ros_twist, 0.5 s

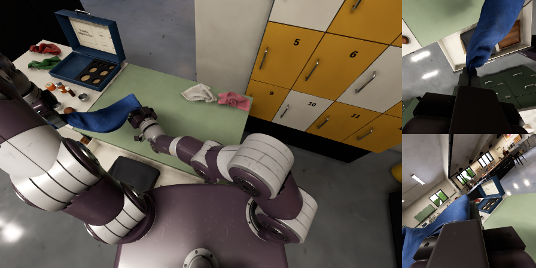R 490 285 505, 78 60 18, 60 -63 -50, 9. L 343 471 566, 1 0 -100, -79 -61 -1, 8. Base. Head 0 60. Camera 9 3 1066, 50 0 -87, 0 -100 0

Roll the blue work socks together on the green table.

right_twist: {linear: {x: 0.000, y: 0.001, z: 0.000}, angular: {x: 0.60, y: 0.46, z: 0.14}}
right_gripper: {position: 0.000}
left_twist: {linear: {x: 0.055, y: 0.029, z: -0.043}, angular: {x: 0.00, y: 0.00, z: 0.00}}
left_gripper: {position: 0.005}
cmd_vel: {linear: {x: 0.000, y: 0.000}, angular: {z: 0.000}}
head: {pan: 0.00, tilt: 0.00}
